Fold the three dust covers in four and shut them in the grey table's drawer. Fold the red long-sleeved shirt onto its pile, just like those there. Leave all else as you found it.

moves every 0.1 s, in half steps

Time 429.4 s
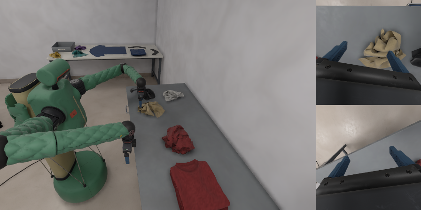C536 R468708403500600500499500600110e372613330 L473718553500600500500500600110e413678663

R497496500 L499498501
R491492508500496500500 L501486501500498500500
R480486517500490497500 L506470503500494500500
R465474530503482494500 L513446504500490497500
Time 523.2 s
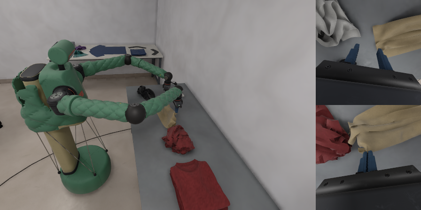C536 R552713522507600502478500598002e473639420 L535726610501600500469500405058e423655670

R474412514501500496500e496470507 L475450516499536501500
R475410513500500494500e496472507 L477450511497536500500
R471412512501500493500e495466506 L476462506490530493500
R469414510502500491500 L476470497481522485503
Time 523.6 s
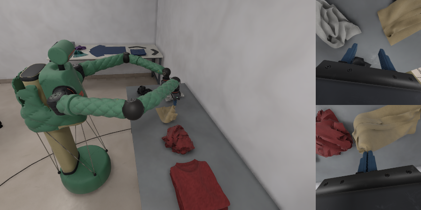C536 R547695525512599502478500597002e471630418 L530718612503600496448498414062e418652675

R468412512502500491500 L474478493475518480500
R467410510502500491500 L475480489473518479500
R467414510502500491500e492468503 L475484489472518480500
R468414509502500491500e490464505 L477484487472516480500
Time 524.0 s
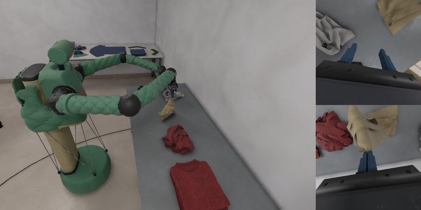C536 R541680527518598504478500598002e467622414 L526714610514597478438492422062e407657685

R468414509502500491500e490466505 L474482487472516480500
R467414510502500491500e492470506 L474482487472518480503
R468412509501500490500e492470509 L474482487472518480500
R466414508501500490500e492470509 L474480487473518479500
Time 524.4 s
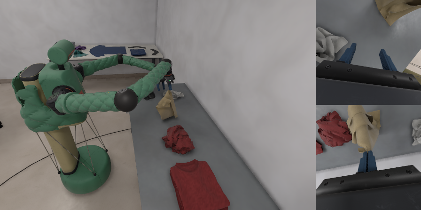C536 R534661530525597505478501598002e464614413 L520711608524586456427486433065e397664693

R466412508502500491500e491470508 L472480486472516480500
R466414508502500491500e489468509 L474480487472516480500
R466414508502500491500e491470510 L472480486472518480500
R468412509504500490500e489468512 L471478487473518479503
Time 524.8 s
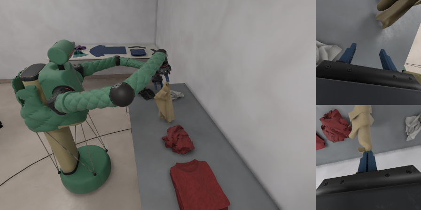C536 R528644532531595507478500598002e460605412 L515707606529572437417486446065e388671698

R468414509502500491500e491470513 L471478487473518479500
R466412508502500491500e489468515 L471478487472518480500
R466412508502500491500e489468515 L472478489472518480500
R466416508502500491500e489470515 L471478487473516482500
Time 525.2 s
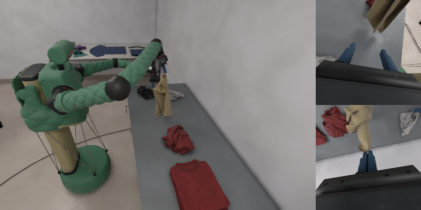C536 R521626534537592508478500598002e456597412 L509703604529555422410490459068e380680701

R466416508501500490500e488470516 L469480486473518482500
R466412508502500489500e488468516 L468478488472518480500
R466414508504500490500e488470516 L470478489472518480500
R468416506502500491500e488470519 L471476490473516482500
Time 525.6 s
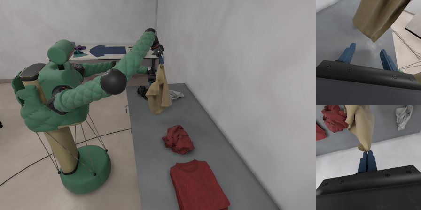C536 R515609536544589510478500598002e451590414 L503699602525535410404496472068e374689702

R473430503501500493500e491476519 L475482491478514483500
R482448502501500496500 L483486492484510488500
R490472499501500496500 L490492493490506493500
hold
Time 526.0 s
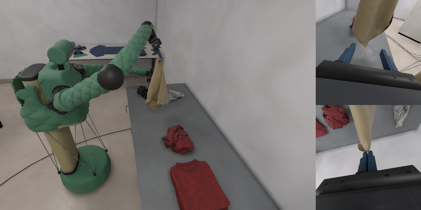C536 R512600537547588510478501598002e449585415 L500697601522524405403500478068e372696701

R498496496
hold
hold
hold
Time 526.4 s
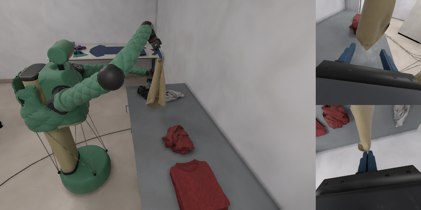C536 R512600537547587510478501598002e448585415 L501697601522524405403500478068e372697701

R496496496 L497494497
R497496495 L497494495
hold
hold
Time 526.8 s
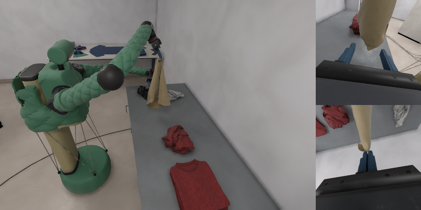C536 R511600537547587510478501598002e448585414 L500697601522524405403500478068e372697701

hold
hold
hold
hold
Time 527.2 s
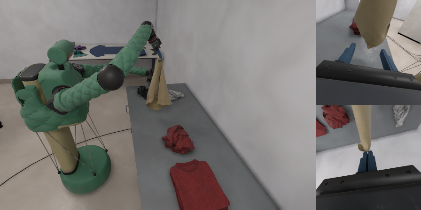C536 R512600537547587510478501598002e448585415 L500697601522524405403500478068e372697701

hold
hold
hold
hold
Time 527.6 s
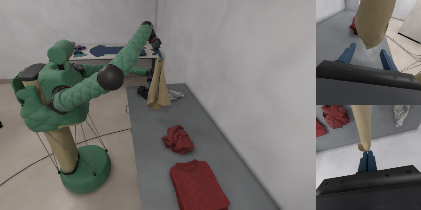C536 R512600537547587510478501598002e448585414 L500697601522524405403500478068e372697701

hold
hold
hold
hold
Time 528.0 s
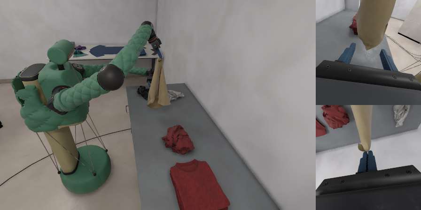C536 R512600537547587510478501598002e448585414 L500697601522524405403500478068e372697701

hold
hold
hold
hold
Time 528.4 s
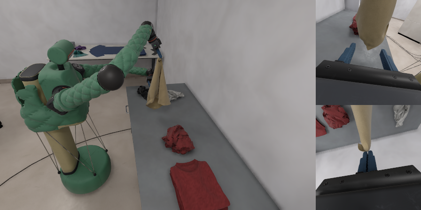C536 R512600537547587510478501598002e448585414 L500697601522524405403500478068e372697701

hold
hold
hold
hold
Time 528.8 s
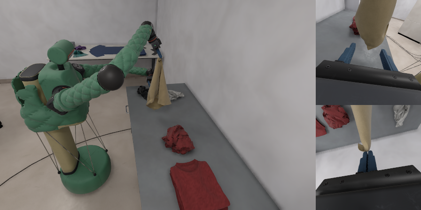C536 R512600537547587510478501598002e448585414 L500697601522524405403500478068e372697701

hold
hold
hold
hold
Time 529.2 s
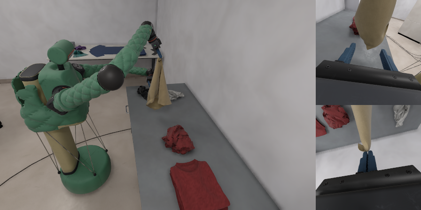C536 R512600537547587510478501598002e448585414 L500697601522524405403500478068e372697701

hold
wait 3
R483496477503506503500 L493498499507504498500
R465496455507514504500 L486496501512510495500
R446496428512522505500e478512443 L477494501519514490500
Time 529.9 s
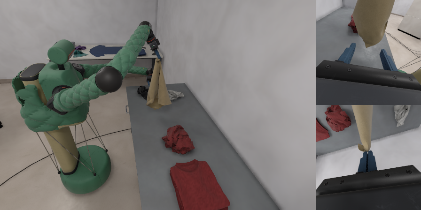C536 R507600532547588510484497599002e447586410 L499697601518528406402503482068e372695701

R433496410513526506500e468512428 L472494502526518489497
R428496401513530506500e463516421 L470494503529520488500
R426496399515530508500e462522420 L472496504529522488500
R427500402515530508500e459526420 L472498507529522488500
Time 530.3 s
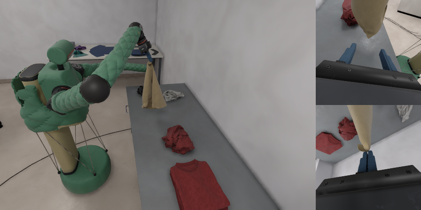C536 R493600512545589510505486599002e437588393 L493696602509545411401514498065e374689702

R428498403515530508500e457528422 L472498507529522488497
R431500409515532508500e459530429 L472496507529522488500
R437504417515530508500e462530437 L471494506529522488500
R462510450509520505500 L476496506522516490500
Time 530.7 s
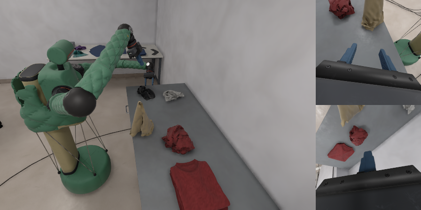C536 R480601495544589510526477594000e427594376 L487696604500562421404521516062e375684703

R486506482
hold
L499500501500500500497
hold
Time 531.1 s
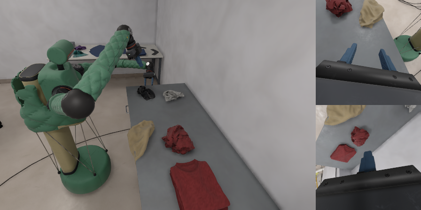C536 R480602495543590509528477593000e426595374 L487697605500564423404522518062e376682703

L497494497500500500500
hold
hold
L499498499
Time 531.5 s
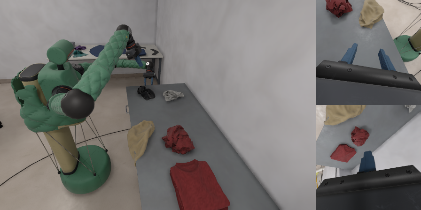C536 R479602494543590509527477593000e426595374 L487696604500564423404522518059e376682703

L499498499
hold
hold
hold
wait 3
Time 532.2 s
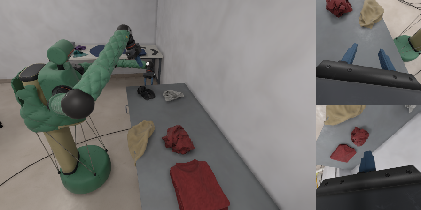C536 R480602494543590509527477593000e426595374 L487696604500564423404522518059e376682703

R501508493504504504506 L498508482507496501485
R504520487509510508508 L496520462513492504500
R509534478514514515500 L496534435522488506500
R514542472518518519509 L497544419526486507500
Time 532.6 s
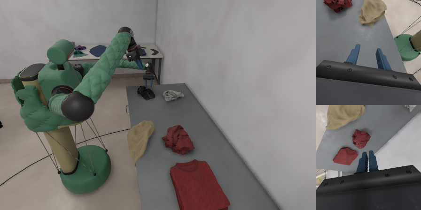C536 R481606493539591512534474590006e426598372 L487701598502570428403518515044e379682702

R517548469520522520500 L495548410530484508500
R515548471520522520504 L494548411532484507500
R514546472521520519500e499542475 L494548411532484507500e576482458
R514544475521520519505e496540475 L492546415530484505500
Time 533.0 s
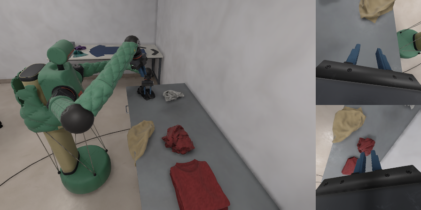C536 R485616487528594520551468580016e425607366 L486711579505584445401510507044e391679695

R513544477520522520500 L492546415529482507500
R513546477520522520504 L492548415530482508500
R516548476521520521500 L494548414530482508500
R516544476520520520505 L494546417532484507500
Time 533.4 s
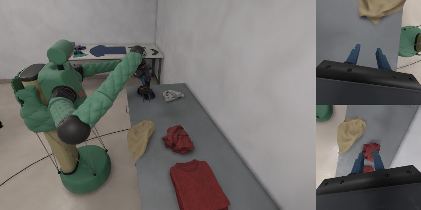C536 R488626482518594530567466566025e423616360 L485722562505593465400504496044e408676683

R516544476520520520500 L491544417532484507500
R514542478521522519505 L491544417532484507503
R514544478520522520500e487540478 L490544416530484508500e588492396
R514542478520520520504e488536481 L490544418529484507500e582492393
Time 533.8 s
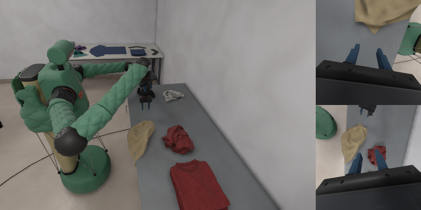C536 R492636476510591541581468550035e420625354 L484732544503599487401501485047e426674665

R516542479520520520500e490540481 L492536434524486506500
R517544478521522521505e488538481 L493524451519490503500
R517544478520522520500e488540481 L496510478
R516542479521522519505e486540482 L495502493503498500500
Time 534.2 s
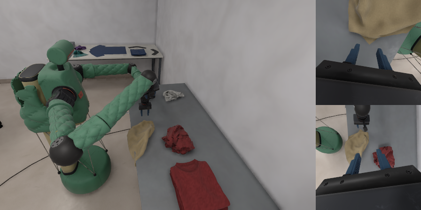C536 R496646471504585553591475533044e416633349 L483738533500600500402500478047e436673651

R515540481521520519500e488540484
R516540479520520520504e486534485
R519542476520520520500e488534487
R520544475520522520505e485532487
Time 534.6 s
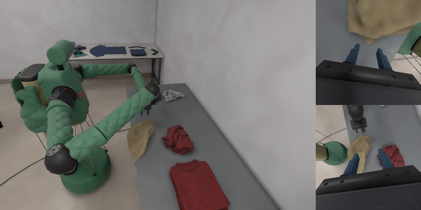C536 R500655467501577564598485516053e411640345 L483738534500600500403500478047e436673651

R519544476520522520500
R516540479518520519500
R513530482516518515500
R509522487512512511500
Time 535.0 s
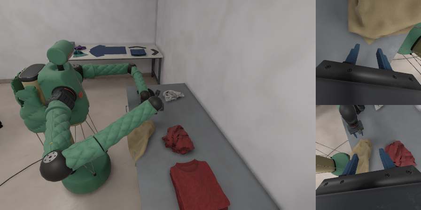C536 R504663462501568574600497501058e407646342 L483738533500600500403500478047e436673651

R504510493506506505500
R500502500501502501503
hold
R497496503
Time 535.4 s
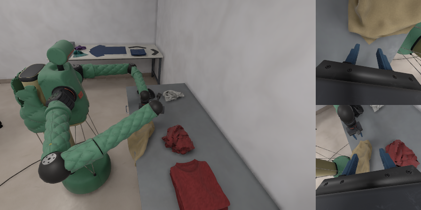C536 R505665461502566575600500498061e406647341 L483738534500600500403500478047e436673651

R499496501500500500500
hold
hold
R496496502
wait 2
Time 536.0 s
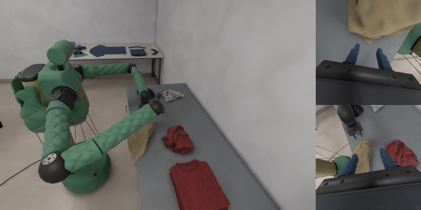C536 R505665461502566575600500498061e406647341 L483738534500600500403500478047e436673651

hold
R496496504
R497496506 L497498503
hold
R497496503
L499498501
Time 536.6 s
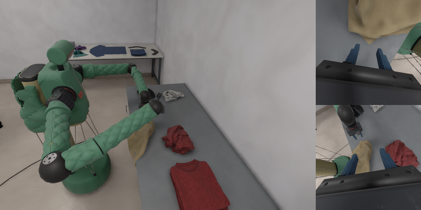C536 R505665461502566575600500498061e406647342 L483738534500600500403500478047e436673651

hold
L497504500
L499514499500496500500
L499530499500492500500
L499544499500488500500
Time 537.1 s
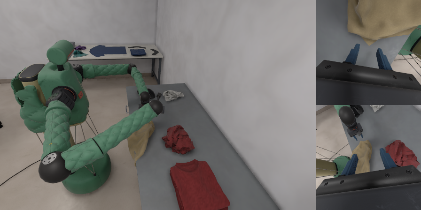C536 R505665461502566575600500498061e406647342 L483741533500600500403500475047e436675650

L499546499500488500500
L500538497500490500500
L499528499
L497530500
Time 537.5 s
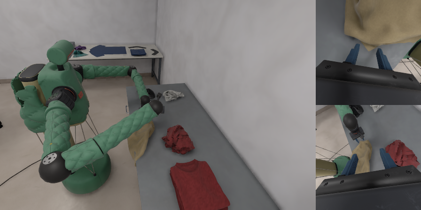C536 R505665461502566575600500498061e406647342 L483750533500600500405500469047e436680649

L497530500
L497526500
L499516501
hold
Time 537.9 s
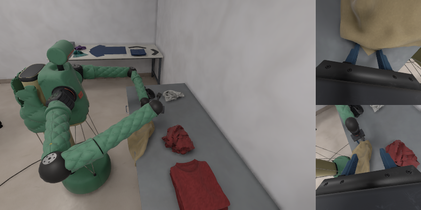C536 R505665461502566575600500498061e406647342 L483755533500600500405500469047e436683649

hold
hold
L499504501500498500493
hold
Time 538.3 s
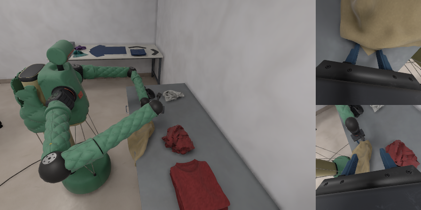C536 R505665461502566575600500498061e406647342 L483755533500600500405500469047e436683649

hold
hold
L497504503500500500490
L497504503500500500490
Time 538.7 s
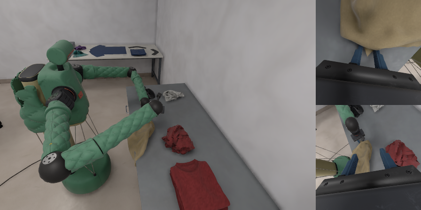C536 R505665461502566575600500498061e406647342 L483755533500600500405500468031e436683649

hold
hold
L497504503501500499493
hold
L499504501500500500491
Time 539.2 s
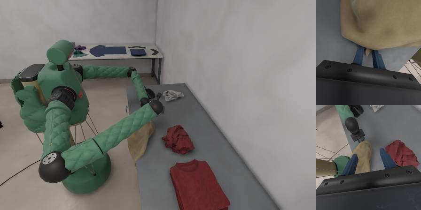C536 R505665461502566575600500498061e406647342 L483755533500600500405500468024e436683649

hold
hold
hold
L497504503501500499494
